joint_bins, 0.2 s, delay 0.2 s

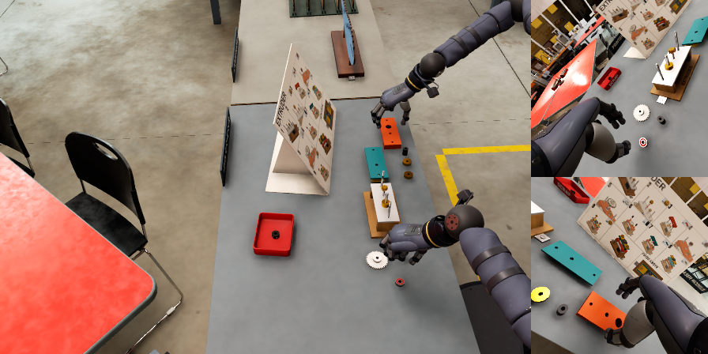R joints 78 77 -103 114 52 -36 40, 487 -334 905, 0 0 -100, 97 26 0, 63, tips 15 8 124, 24 86 125, 6 86 125, -10 40 66, -21 39 60. L joints 29 68 -45 137 40 -68 48, 419 227 951, 0 0 -100, -96 27 0, 29, tips 15 -25 125, 24 -69 125, 6 -69 125, -10 -40 66, -21 -39 60. Torso joints 742. Base. Camera 488 973 1923, 23 -68 -70, -96 -25 -7

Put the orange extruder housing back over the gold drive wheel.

128 129 128 128 129 129 127 167 128 128 128 128 128 128 128 128 128 128 128 128 128 128 128 128 128 128 128 128 127 128 77 128 128 128 128 128 128 128 128 128 128 128 128 128 128 128 128 128 128 128
